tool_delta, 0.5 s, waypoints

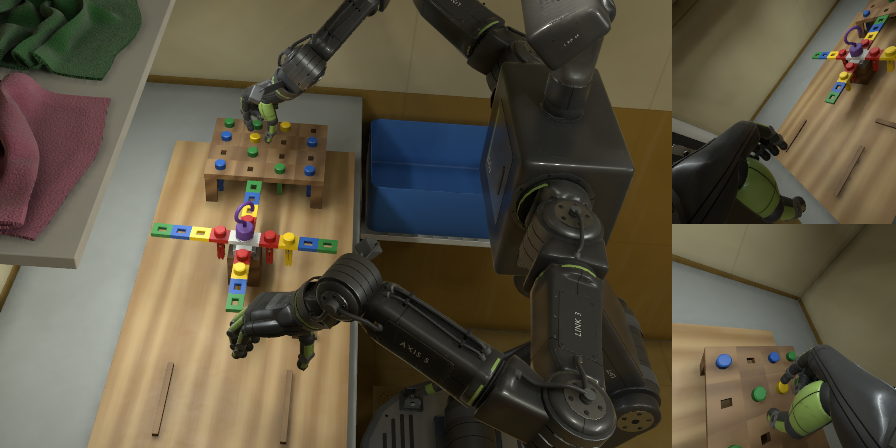R -95 1021 1384, 0 100 0, -73 0 69, 22, tips 15 21 124, 15 73 126, 7 43 74, -10 40 66, -21 39 59. L -27 931 750, 0 100 -2, 89 -1 -46, 66, tips 15 -6 124, 21 -87 125, 4 -87 125, -13 -87 121, -27 -87 110. Base. Camera 1161, 4 67 74, 100 -6 0

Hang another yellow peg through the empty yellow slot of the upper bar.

R481535531499500476501t500500500i500500500m499500500r500500500l500500500 L500500500500500500501t501500501i500500500m500500500r500500500l500497499 B500500500
